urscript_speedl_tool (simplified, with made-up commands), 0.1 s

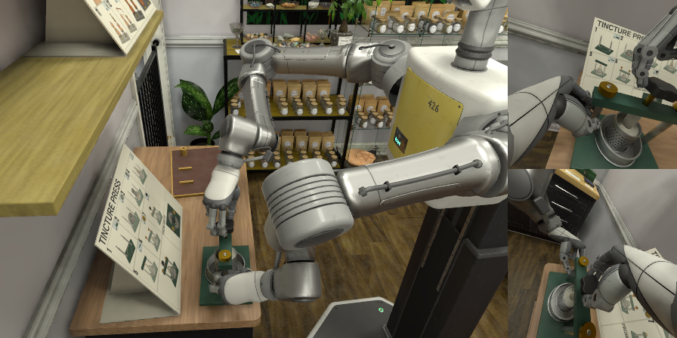R -56 650 718, 1 100 1, -41 2 -91, 38, tips 14 24 134, 26 78 135, 7 79 136, -11 46 60. L -52 756 639, -31 64 70, 92 0 40, 7, tips 17 -38 133, 26 -61 136, 7 -62 135, -11 -46 60. Base. Camera 1600, 1 56 83, 100 -2 0

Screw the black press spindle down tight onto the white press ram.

right: speedl(in_tool([-0.003, 0.003, 0.000, 0.02, 0.01, 2.06]), a=5)
right: rq_move(198)
right: set_thumb([0.000, 0.000, 0.000])
right: set_index([0.000, 0.000, 0.000])
right: set_middle([0.000, 0.000, 0.000])
right: set_ring([0.000, 0.000, 0.000])
left: speedl(in_tool([0.000, 0.000, 0.000, 0.00, 0.00, 0.00]), a=5)
left: rq_move(255)
left: set_thumb([0.000, 0.015, 0.005])
left: set_index([0.000, -0.010, 0.000])
left: set_middle([0.000, 0.000, 0.000])
left: set_ring([0.000, 0.000, 0.000])
set_base([0.000, 0.000, 0.00])
